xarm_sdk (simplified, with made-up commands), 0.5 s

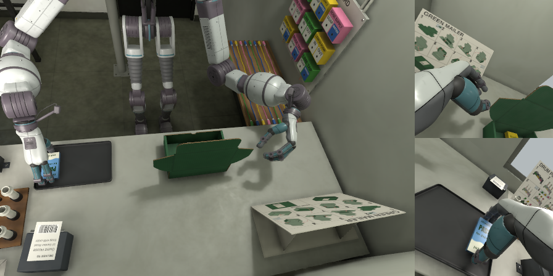R 656 -430 29, 0 0 -100, 100 2 0, 103, tips 22 -3 154, 30 120 155, 6 121 155. L 762 358 189, 25 -85 -47, -96 -28 -1, 24, tips 21 -36 153, 30 -80 154, 6 -80 154. Base. Camera 1132 -73 1005, -46 23 -86, 19 97 16
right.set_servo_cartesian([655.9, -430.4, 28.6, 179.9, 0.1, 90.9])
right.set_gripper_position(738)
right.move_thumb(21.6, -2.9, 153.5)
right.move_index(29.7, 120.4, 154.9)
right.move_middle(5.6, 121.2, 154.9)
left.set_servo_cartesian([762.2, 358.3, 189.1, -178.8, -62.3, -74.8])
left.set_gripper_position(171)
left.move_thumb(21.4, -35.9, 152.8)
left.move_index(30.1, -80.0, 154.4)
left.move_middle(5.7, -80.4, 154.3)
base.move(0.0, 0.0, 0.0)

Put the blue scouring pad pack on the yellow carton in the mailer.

right.set_servo_cartesian([648.3, -422.9, 78.6, 179.9, 0.1, 90.9])
right.set_gripper_position(631)
right.move_thumb(22.2, 13.4, 154.9)
right.move_index(29.2, 108.5, 156.6)
right.move_middle(5.8, 115.9, 155.4)
left.move_thumb(21.5, -36.6, 153.0)
left.move_index(29.7, -80.0, 154.3)
left.move_middle(5.8, -80.0, 154.3)
